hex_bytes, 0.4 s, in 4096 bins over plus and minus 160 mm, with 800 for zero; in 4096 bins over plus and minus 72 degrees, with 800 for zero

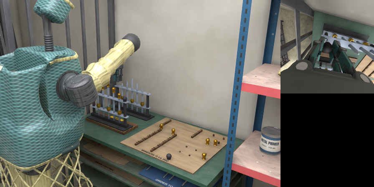R -172 664 2230, 0 100 0, 75 0 -67, 26. Base. Camera 915, 0 33 94, 100 0 0

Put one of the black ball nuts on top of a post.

8337A68658057FB7D7FEC800800800
